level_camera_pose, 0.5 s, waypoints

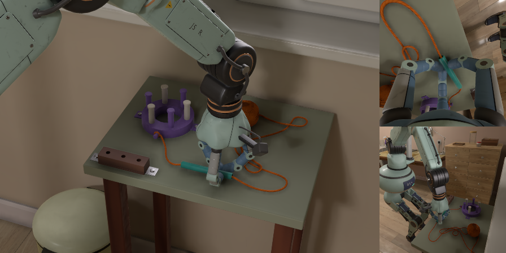R 65 768 835, 1 100 0, -98 1 -18, 7, tips 0 -7 132, 17 10 132, -6 3 132. Base. Camera 777, 0 62 79, 100 -1 0
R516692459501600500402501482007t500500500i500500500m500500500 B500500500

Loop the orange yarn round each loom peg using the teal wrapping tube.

R513679464536593495410533473000t500506496i490494495m509496493
